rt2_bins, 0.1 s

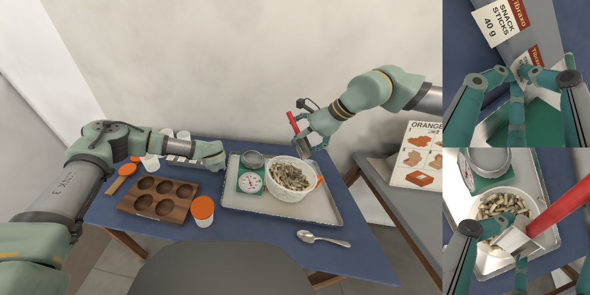R 534 -274 1046, 36 30 -89, 55 -83 -6, 88, tips 0 -11 147, 67 41 145, -54 42 145. L 600 22 847, 56 -3 -83, 83 -4 56, 2, tips 0 14 145, 5 -2 145, -8 -3 145. Base. Head 0 40. Camera 112 -2 1368, 76 0 -65, 0 -100 0

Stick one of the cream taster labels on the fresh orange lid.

0 128 128 128 128 128 128 123 128 128 128 128 128 128 128 128 128 127 128 136 128 128 128 255 128 127 128 126 130 127 129 129 128 128 128 128 128 128
